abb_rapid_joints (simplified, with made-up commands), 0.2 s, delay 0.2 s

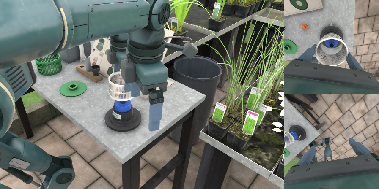R joints -20 136 32 108 -48 81 -144, 396 -273 1077, 0 0 -100, 0 -100 0, 110. L joints 109 19 -103 97 -72 81 -100, 428 26 957, -1 0 -100, 9 -100 0, 92. Torso joints 334. Base. Camera 249 -663 1409, 28 76 -58, 94 -33 2
T_ROB_R: MoveAbsJ [-20.5,136.0,32.4,107.9,-48.3,81.0,-144.0], v10, fine, tool0;
T_ROB_R: g_MoveTo 110.0;
T_ROB_L: MoveAbsJ [109.3,18.6,-103.1,97.2,-72.0,81.4,-99.7], v10, fine, tool0;
T_ROB_L: g_MoveTo 92.0;
Set_torso [333.8];
Set_base [0.0,0.0,0.0];

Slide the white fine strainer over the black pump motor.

T_ROB_R: MoveAbsJ [-20.4,136.0,32.5,107.9,-48.2,81.1,-144.0], v10, fine, tool0;
T_ROB_L: MoveAbsJ [103.7,17.8,-108.0,98.3,-78.1,74.7,-98.0], v200, fine, tool0;
T_ROB_L: g_MoveTo 90.0;
Set_base [-0.1,0.1,0.0];
